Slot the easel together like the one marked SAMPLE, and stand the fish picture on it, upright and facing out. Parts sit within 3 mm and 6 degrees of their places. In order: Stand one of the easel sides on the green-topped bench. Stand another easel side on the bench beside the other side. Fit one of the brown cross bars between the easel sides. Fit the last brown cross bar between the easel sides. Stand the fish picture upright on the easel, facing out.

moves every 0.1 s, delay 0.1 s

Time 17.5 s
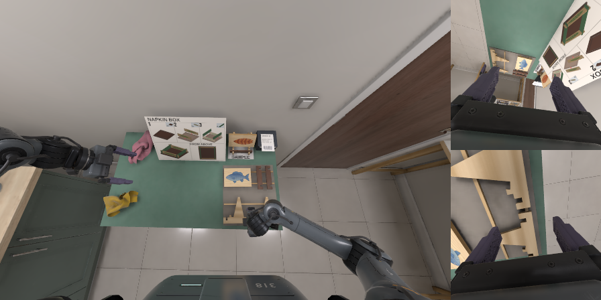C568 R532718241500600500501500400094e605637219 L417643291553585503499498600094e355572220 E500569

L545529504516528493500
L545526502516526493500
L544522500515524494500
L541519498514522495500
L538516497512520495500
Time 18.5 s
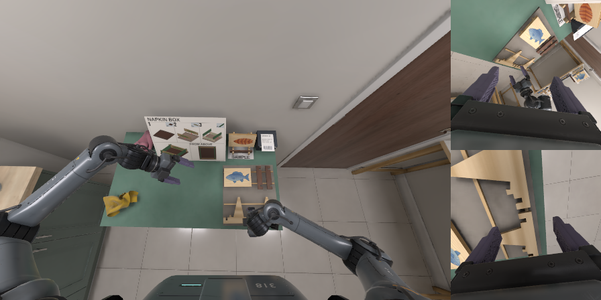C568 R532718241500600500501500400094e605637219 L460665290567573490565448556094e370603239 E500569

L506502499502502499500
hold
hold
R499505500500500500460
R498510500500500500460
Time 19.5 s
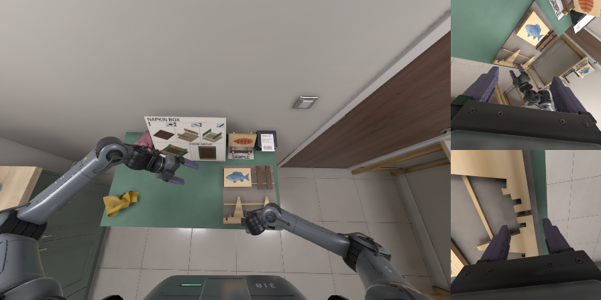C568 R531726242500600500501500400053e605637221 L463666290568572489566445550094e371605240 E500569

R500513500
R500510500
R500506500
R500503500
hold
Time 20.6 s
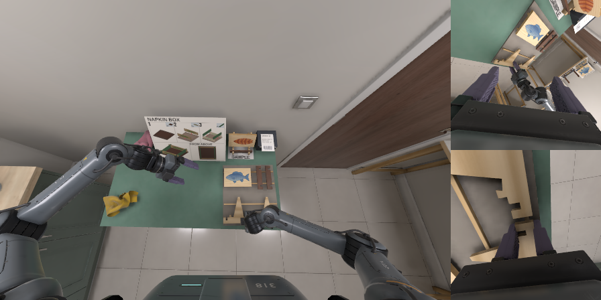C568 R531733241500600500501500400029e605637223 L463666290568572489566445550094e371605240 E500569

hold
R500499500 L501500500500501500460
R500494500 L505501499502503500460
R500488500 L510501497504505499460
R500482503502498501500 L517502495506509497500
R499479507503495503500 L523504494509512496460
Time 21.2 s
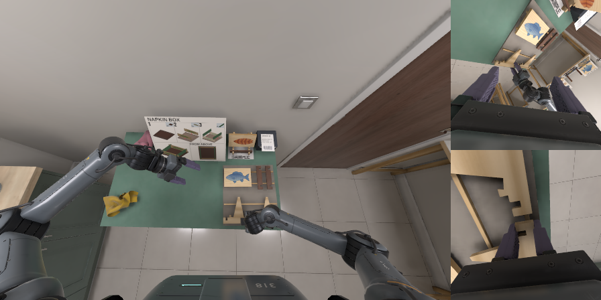C568 R531730241500600500501500400029e605637222 L466666289568572488568443546092e372606241 E500569

R498480512505492505500 L527505493510514496460
R497484515507489506500 L527505492510514496467
R497486517508487507500 L527504493510514496500
R496486518508487508500 L527504493510514496500
R496486518508487509500 L526505493510514496500
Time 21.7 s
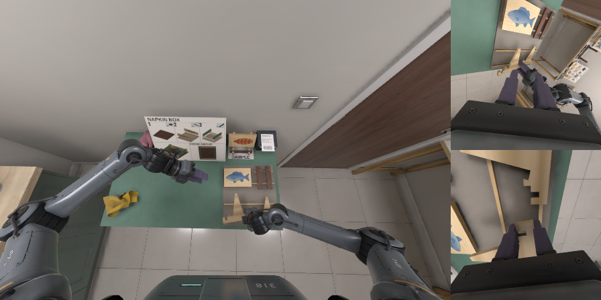C568 R529720248490599510517512402029e613630227 L480669285570569483571432516030e379612246 E500569

R496486518509487509500 L526505492510514496500
R496486518509487508500 L526504493510513496500
R496486517508487508500 L525504493509513496500
R496486517508487508500 L519504494507510497500
R497486517508487508500 L513502497505506498500
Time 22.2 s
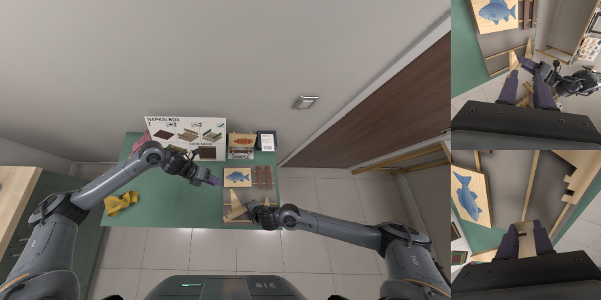C568 R527713258471593520538531413029e622621231 L494671281570568477566426484030e388617252 E500569

R496486517508487508500 L505501499503503499500
R496485517508487508500e510486504 L501500500501501500500
R496485516508487509500e509486505
R496486516508487508500
R497486515508488508500
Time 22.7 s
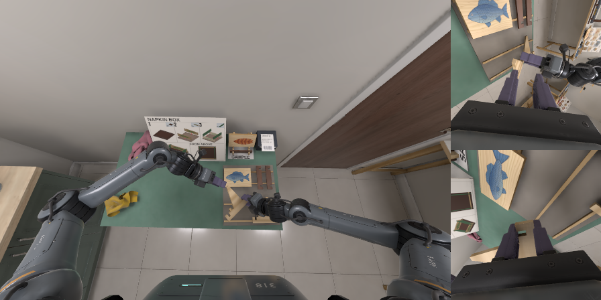C568 R525705267451584524552550431029e627614233 L498672280570568476563426476030e390618253 E500569

R497486515508489508500
R498490511506491506500
R498493507504494504500
R499496504502497502500
R500499501
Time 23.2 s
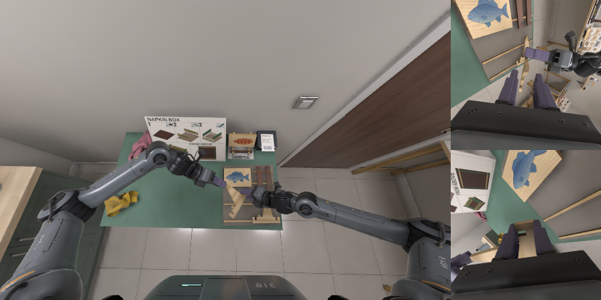C568 R523698274437574524556564448029e630610234 L498672280570568476563426476030e390618253 E500569

hold
hold
hold
L504503499
L508507498
L514511496
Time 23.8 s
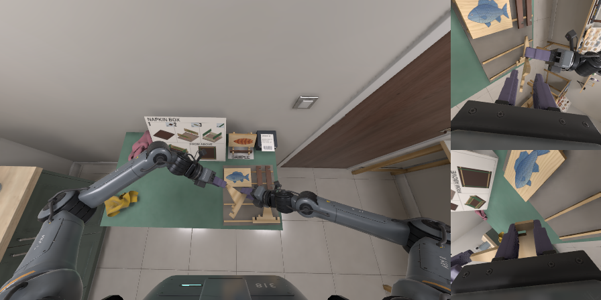C568 R523698274437574524557565449029e630610234 L498672280570568476563426476030e390619253 E500569

L516513495
L514511495
L510508497500500499500
hold
L501501499
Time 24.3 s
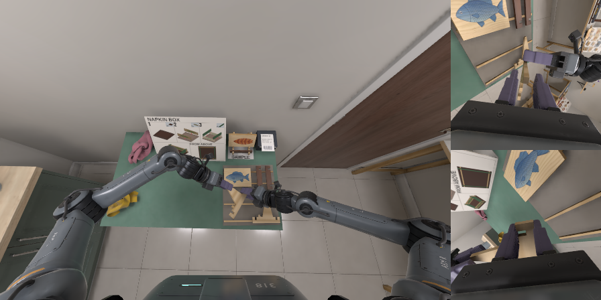C568 R523698274437574524557565449029e630610234 L505678278570567476563426476030e396623253 E500569

hold
L500500500500500500470
hold
hold
hold
hold
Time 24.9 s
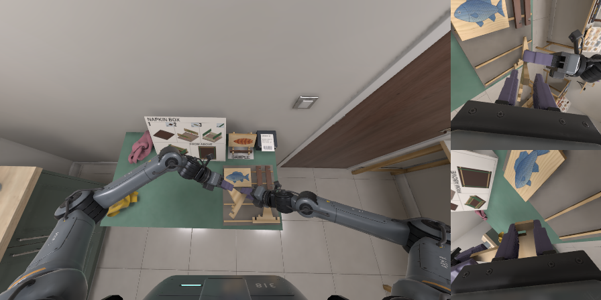C568 R523698274437574524557565449029e630610234 L506678278570567476563426476027e396623253 E500569

hold
hold
hold
R500500500500500500514
hold
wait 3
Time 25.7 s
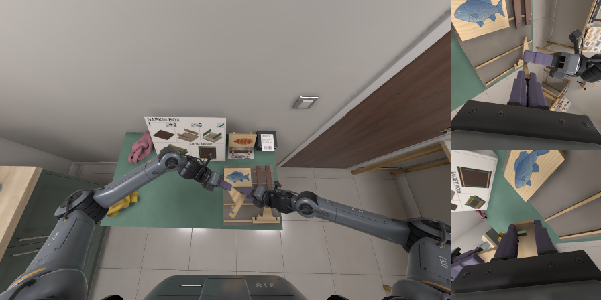C568 R523698274437574524557565449039e630610234 L506678278570567476563426476008e396623253 E500569

hold
R502497499
R506492498
R513490495499501499500 L497501500501499501500
R519490491497503498500 L491503500502498503500
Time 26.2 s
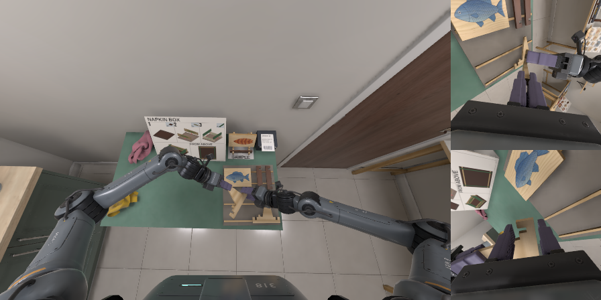C568 R525696274437574524557564449043e631608233 L506679278570567476563426476008e396623253 E500569

R522496488495507496500 L481505500503496507500
R522506486494511494500 L471508500505494510500
R521513485492513492500 L463511500506493512500
R522515484491513492500 L460511499507492513500
R523515485491514492500 L460511499507492514500
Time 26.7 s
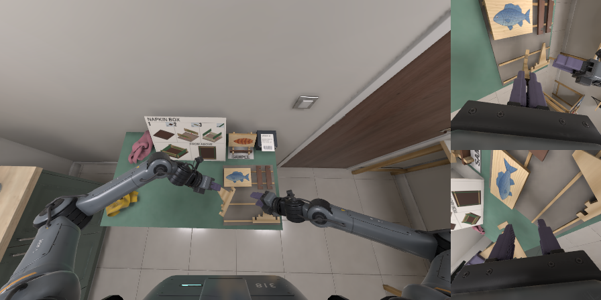C568 R537698266450583525552552432043e636602228 L491683278559580490577440478008e388619249 E500569

R523515484491514492500 L460511499507492514500
R522515484491513492500 L460510500507492514500
R522515484492513491500 L459510500507492514500
R522515483492514491500 L459510500507492514500
R521514483491514492500 L459510499507492514500
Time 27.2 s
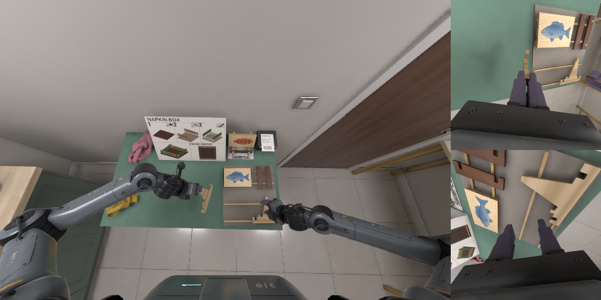C568 R550706257470593521538531413043e637602225 L468689278536593510593466484008e377613240 E500569

R522514484491513492500 L459510499507492514500
R522515483491513491500 L459509500507492514500
R522515482491514491500 L461510499507493513500
R522514483491514492500e497504504 L463512499506493512500
R522514484492513492500 L471516499505494509500
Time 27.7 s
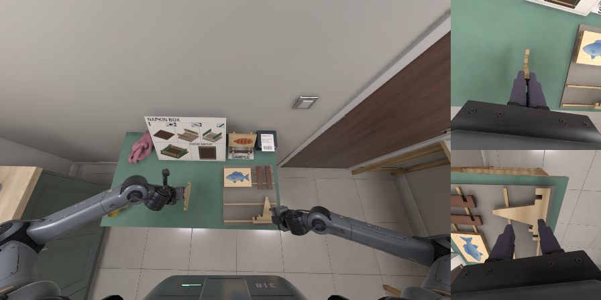C568 R562714248489599509516511402043e636604225 L446694277509596526600492496008e370608233 E500569

R518514486493511493500 L483521500503497505500
R514514488494508495500 L492522499501499503500
R508512494496505497500 L498516500
R503508498 L500510500
hold
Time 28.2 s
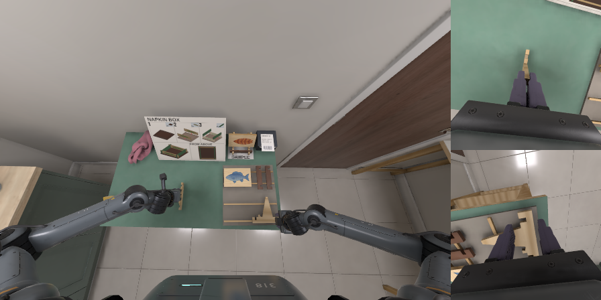C568 R570721242499600500500500400043e633608226 L439704277500596529600500500008e369609229 E500569

L500501500
L500500500
hold
R500504500 L500500500
R500510500 L500502500
R500517500500500499500 L500504500500499500500
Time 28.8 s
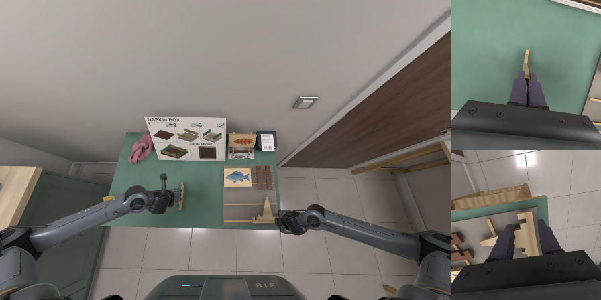C568 R570722242500600500501500400043e633608226 L439705277500596530600500500008e369609229 E500569

R500522500 L500505500
R500521500 L500504500
R500514499 L500504500
R500507500 L500503500
L500502500
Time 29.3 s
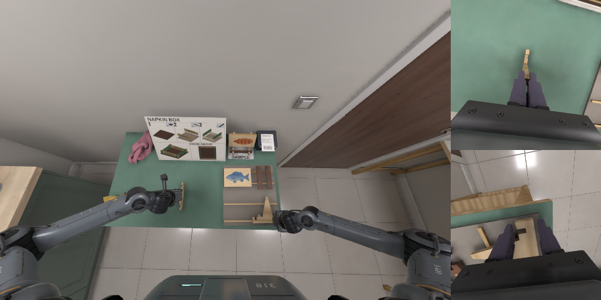C568 R570732242500600500501500400043e629614226 L439707277500596530600500501008e370610229 E500569

hold
hold
R501500500500500500460 L500502500500500500522
R500500500500500500460
R500500500500500500460
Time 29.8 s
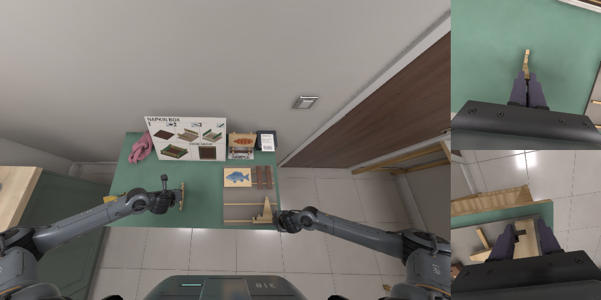C568 R570733242500600500501500400043e629614226 L439708277500595530600500501008e370610229 E500569

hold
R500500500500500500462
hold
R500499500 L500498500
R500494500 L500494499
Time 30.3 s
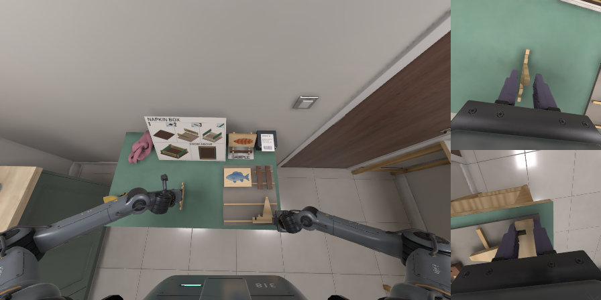C568 R570733242500600500501500400029e629614226 L439708277500595530600500501030e370610229 E500569

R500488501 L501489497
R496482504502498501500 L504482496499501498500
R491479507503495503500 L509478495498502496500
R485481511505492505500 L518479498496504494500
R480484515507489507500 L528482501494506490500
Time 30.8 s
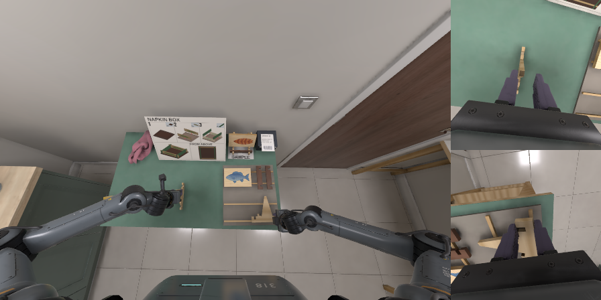C568 R567724244497600503506503400031e632611226 L442699275505596528600496499030e368607229 E500569

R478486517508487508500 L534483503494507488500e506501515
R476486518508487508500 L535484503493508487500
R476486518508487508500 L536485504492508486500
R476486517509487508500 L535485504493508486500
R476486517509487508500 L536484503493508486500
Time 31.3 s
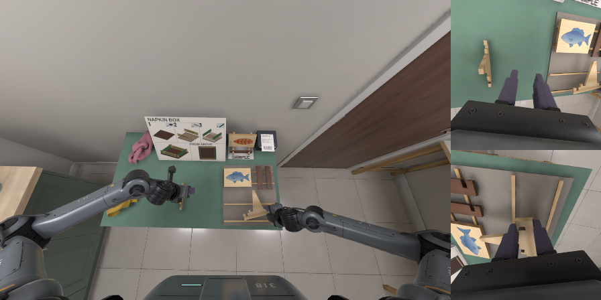C568 R554717254481597515528521406030e633608227 L461690277531594513595471487030e372609236 E500569

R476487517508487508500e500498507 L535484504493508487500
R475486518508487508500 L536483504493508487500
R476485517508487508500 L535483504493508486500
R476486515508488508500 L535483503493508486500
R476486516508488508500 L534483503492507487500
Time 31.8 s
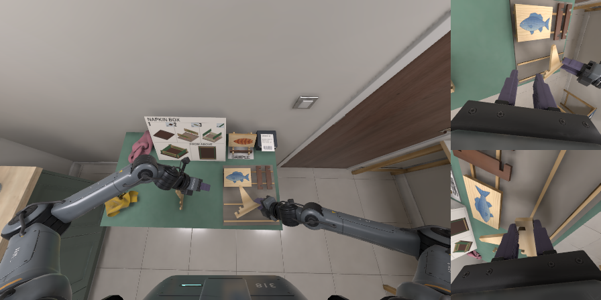C568 R541709263462589523546540421030e633607230 L480681279554584495581446479030e379613244 E500569

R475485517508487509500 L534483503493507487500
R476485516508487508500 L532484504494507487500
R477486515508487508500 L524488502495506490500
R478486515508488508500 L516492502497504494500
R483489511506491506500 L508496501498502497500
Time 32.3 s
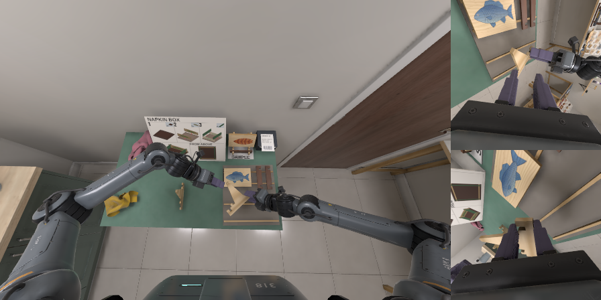C568 R527701272443578524555559441030e631608233 L496673280569569478565427477030e388617252 E500569

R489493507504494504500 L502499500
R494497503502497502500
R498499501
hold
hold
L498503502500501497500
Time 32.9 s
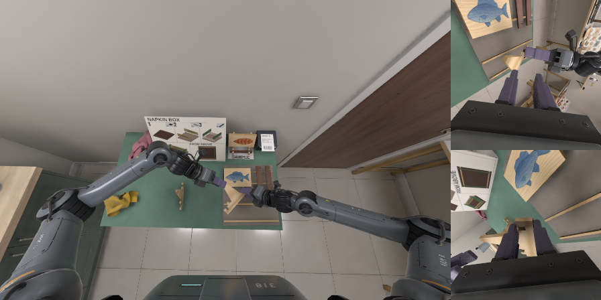C568 R523698275437574524557564449030e629609235 L498672280570567476563426477030e390618254 E500569

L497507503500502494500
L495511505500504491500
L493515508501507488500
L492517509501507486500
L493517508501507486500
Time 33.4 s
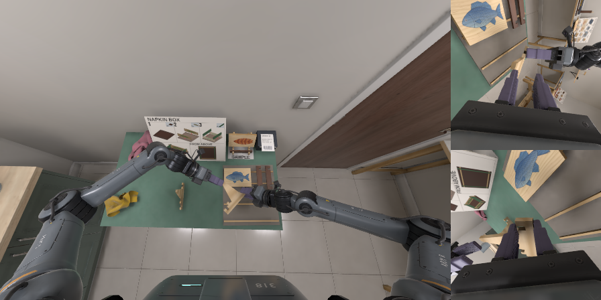C568 R523698275437574524557564449030e630609235 L495678283578555470548417472030e390619253 E500569

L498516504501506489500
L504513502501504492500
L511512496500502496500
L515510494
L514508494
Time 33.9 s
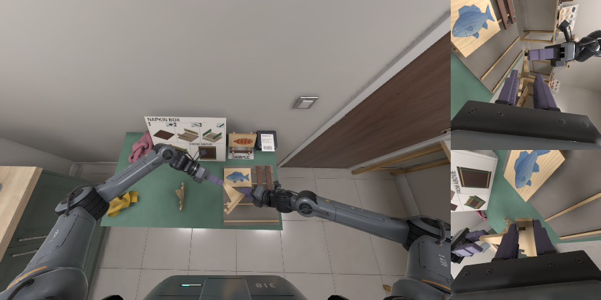C568 R523698274437574524557564449030e630609235 L497686284583543464532411468030e397622256 E500569

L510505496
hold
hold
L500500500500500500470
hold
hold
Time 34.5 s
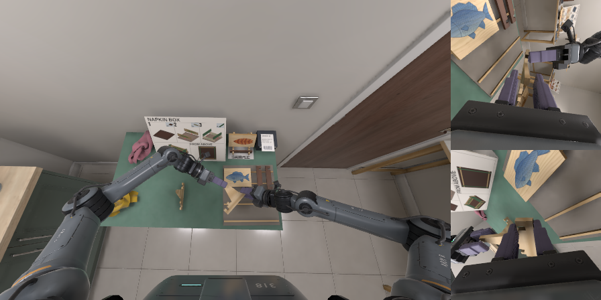C568 R523698274437574524557564449030e630609235 L500687282583543464532411468030e399624255 E500569

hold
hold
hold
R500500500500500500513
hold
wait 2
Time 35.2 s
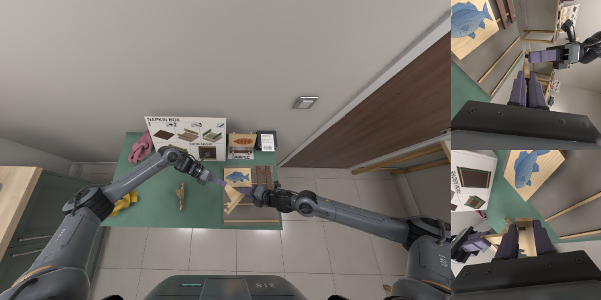C568 R523698274437574523557564448030e630609235 L501687282583543464532411468008e399624255 E500569

hold
hold
R501499499
R504495498
R509491497
R514490498500498498500 L498501500501498502500
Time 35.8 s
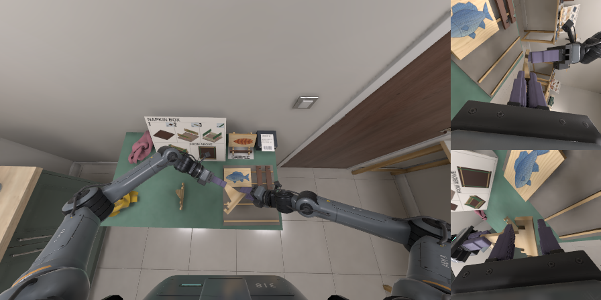C568 R524697274437574523557564449043e630608235 L500687282583543464532411468008e399624255 E500569

R517492499500496495500 L494502499502496505500
R516501502500493492500 L489503498503494509500
R514511505499490489500 L487505498504492512500
R514516507499489487500 L484505498505491514500
R514517509500489486500 L483505498506491514500
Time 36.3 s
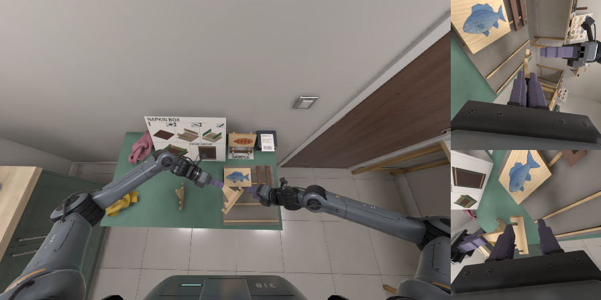C568 R532696274444581517569557455043e633603237 L496689282579555474547418467008e393623250 E500569

R514518508499489486500e488502523 L484504498506491514500
R514517508499489486500 L484504498505490514500
R515516509500489486500 L483504498505490514500
R515517508499489486500 L483504497505491514500
R514517509499489486500 L483504497505491515500
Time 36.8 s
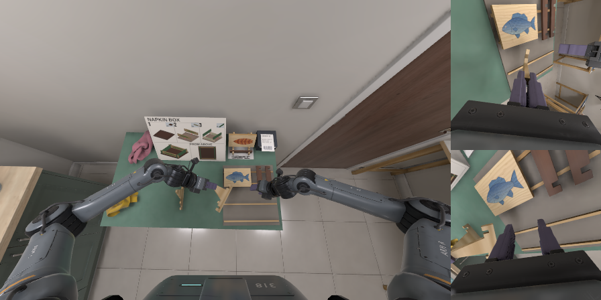C568 R540706279465593507589535472043e626605248 L487692281564577495573438471008e384619243 E500569

R514516510500489486500 L483504498505491515500
R515516509500489487500 L483504497505491514500
R515516508499489487500 L482503497505491514500
R513516508499490488500 L482503497505491514500
R510516507500492490500 L482503497506491515500
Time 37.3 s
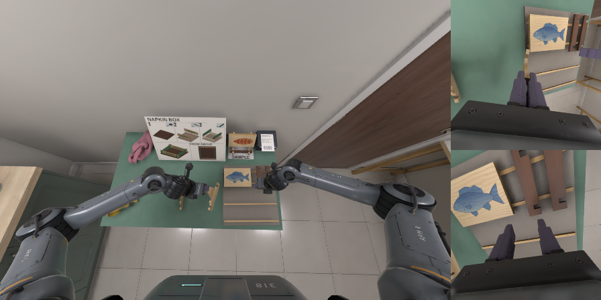C568 R549715284489599501599511492043e616608258 L477694279539591512591463480008e381618241 E500569

R507514504500495493500 L482503497506491515500
R504510502500498496500 L482503497505490514500
R501505501 L483504497505491513500
L485506497504492512500
L490514498503494509500
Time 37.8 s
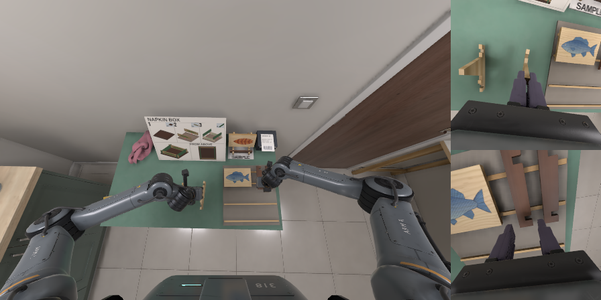C568 R552722286500600500600500500043e610611262 L467695278510596527599491495008e385621241 E500569

R501500500 L495521499502497505500
L498520499
L499514500
L500507501500500500500
L500502500
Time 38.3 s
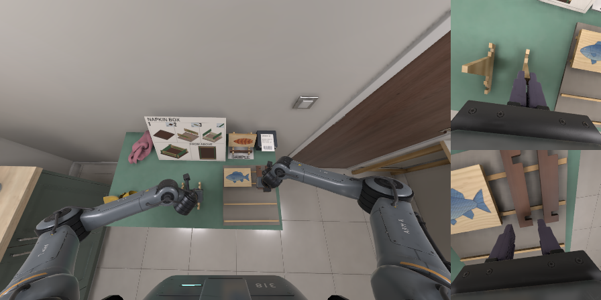C568 R552722286500600500600500500043e610611262 L464704277500595531600500501008e386623241 E500569

hold
hold
R499504500 L500502500
R499509500 L499503500
R499515499 L499504499
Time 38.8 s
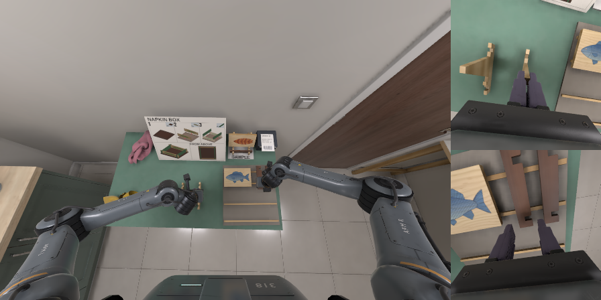C568 R552722286500600500600500500043e609611262 L464705277500595530600500501008e387623241 E500569

R499519499 L499505499
R500518499 L500505500
R500515500 L500504500
R500510500 L500503500
R499506500500499501500
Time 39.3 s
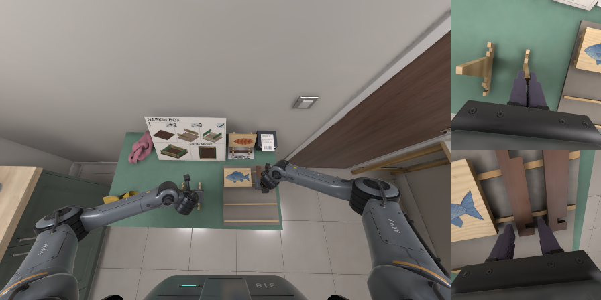C568 R552731286500600500600500500043e606616261 L464708277500595530600500501008e386622242 E500569

R500503501
L500501500
hold
R500500500500500500460 L500501500500500500522
R500500500500500500460
R500499500500500500460
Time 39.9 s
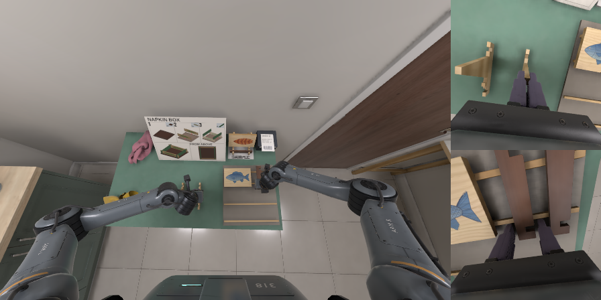C568 R551733286500600500600501501043e605616261 L464708277500595531600500501008e386622242 E500569

hold
R500500500500500500464
hold
R500499500 L500499500
R500494500 L500494498
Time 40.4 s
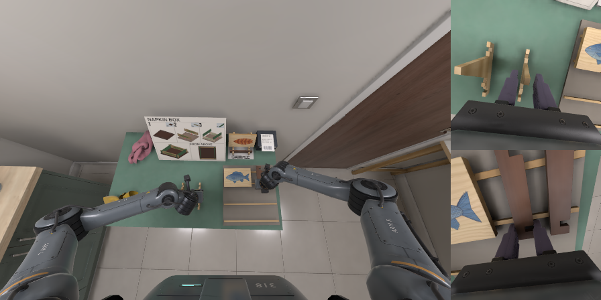C568 R551733286499600500600501501029e605616261 L464708277500595531600500501030e386622242 E500569

R499487500 L500487496
R495480497499498502500 L502481494499498498500
R489476494497496505500 L505479493499496496500
R482476491495494508500 L509482494498494492500
R476478488493491511500 L513488496497491488500
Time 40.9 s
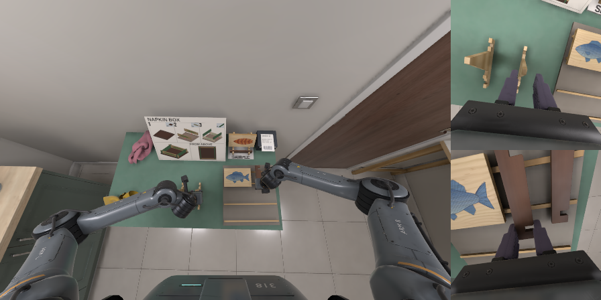C568 R548723284494600497600506505029e609613261 L466699274504595530600494505030e386623239 E500569

R473479485492490512500 L514491497497489487500
R473479485492490512500 L516491496497489486500
R473479486491489512500 L516490497498490485500
R472479486491489513500 L516490498498490485500
R473479485492490513500 L516490498497489485500
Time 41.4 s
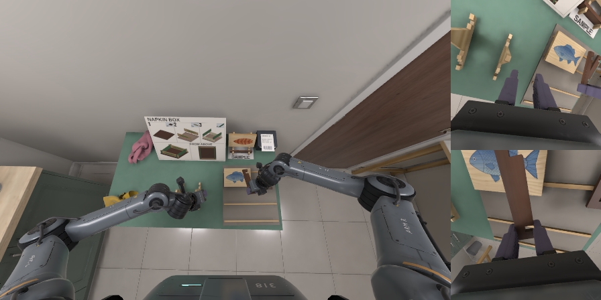C568 R533711276474594479593530522029e610610263 L474694272523593527592470525030e381622234 E500569

R475479485492490512500e495496507 L516490497497489485500
R474478485492490512500 L516490497498489486500
R473478486492490513500 L515490498498489486500
R474478485492490513500 L516490498497490485500
R475478485492490512500 L515490498497490485500
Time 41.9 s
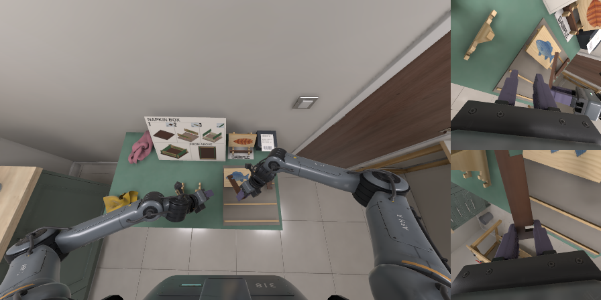C568 R519699268459581459577555532029e606609266 L483688271542586529573449545030e378620228 E500569

R475478485492489512500 L515490499498489485500
R477479486492490512500 L514490498498490486500
R482483490494493509500 L511492499498492489500
R488489494496495506500 L507494500499495493500
R494495496 L504497500500497497500
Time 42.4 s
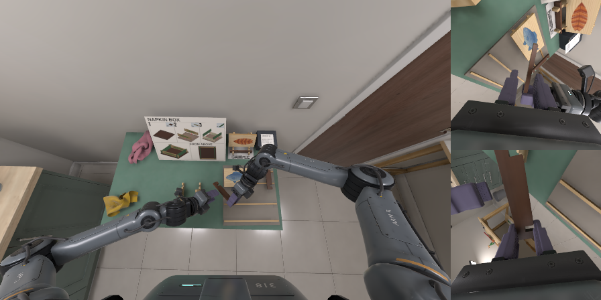C568 R507689261453566442559573535029e599610270 L490683270556575534550436559030e376621221 E500569

L501499499500499499500
hold
R500500501500500501500
hold
hold
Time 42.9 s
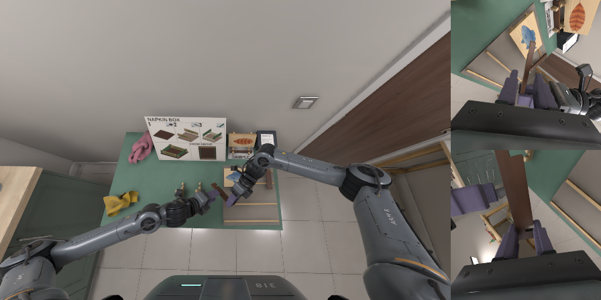C568 R506688260452564440556575535029e598610271 L490683270557574535547435560030e376621220 E500569

L503504502
L507508504
L511512506
L513515508501500500500
L511512507
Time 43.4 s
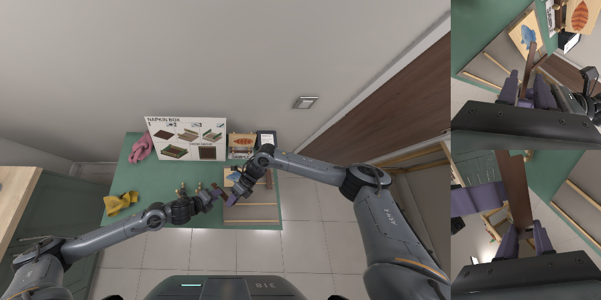C568 R506688260452564440557575535029e598610271 L494687272557574535547435559030e380624221 E500569

L507508505
L503504503
hold
L500500500
L500500500500500500470
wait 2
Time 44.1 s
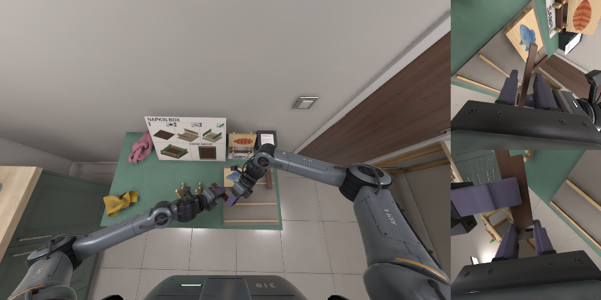C568 R506688260452564440556575535029e598610271 L497690274557574536548435559030e384628222 E500569

hold
hold
hold
R500500500500500500514
hold
hold
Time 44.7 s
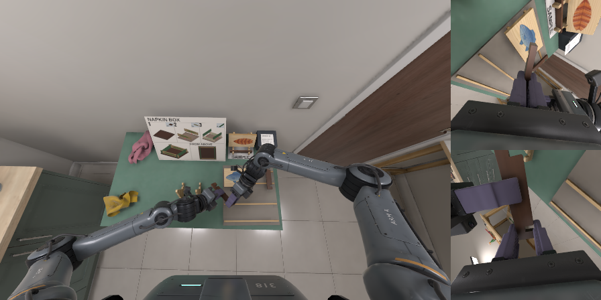C568 R506688260452564440557575535029e598610271 L497690274557574536547435559008e384628222 E500569

hold
hold
hold
R501499500
R503495504
R507492508500500499500 L499501499
